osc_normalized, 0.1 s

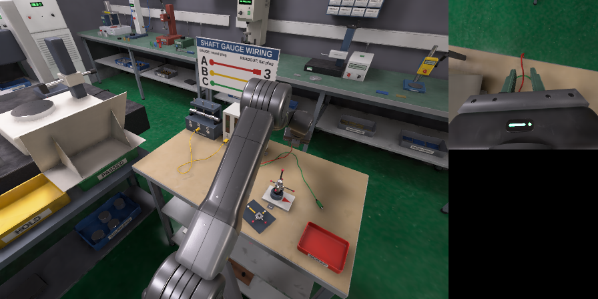R 558 -596 59, 41 -30 -86, -60 -80 0, 30. Base. Camera -87 -30 681, 73 -24 -64, -31 -95 0

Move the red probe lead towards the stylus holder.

[0.003, -0.001, -0.011, 0.000, 0.000, 0.000, 0.46, 0.000, 0.000, 0.000]
